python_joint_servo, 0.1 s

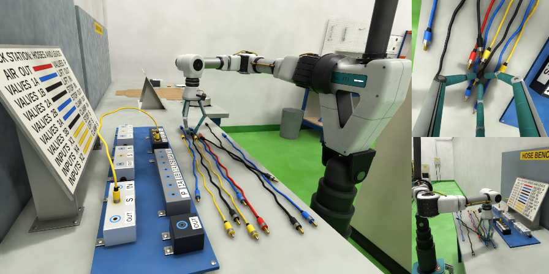R joints 109 83 -104 104 -89 88 -150, 450 -423 19, 0 0 -100, 99 -14 0, 24, tips 0 -18 199, 15 9 200, -16 9 200. Torso joints 275. Base. Camera 682 523 354, -29 -89 -35, -96 29 6
arm.servo_j([1.898, 1.443, -1.817, 1.821, -1.552, 1.544, -2.624])
arm.gripper.move(0.024)
arm.move_thumb(0.000, -0.018, 0.199)
arm.move_index(0.015, 0.009, 0.200)
arm.move_middle(-0.016, 0.009, 0.200)
torso.move(0.275)
base.move(0.000, 0.000, 0.000)

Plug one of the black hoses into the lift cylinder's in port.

arm.servo_j([1.913, 1.443, -1.801, 1.820, -1.542, 1.574, -2.624])
arm.move_index(0.016, 0.009, 0.200)
arm.move_middle(-0.017, 0.010, 0.199)
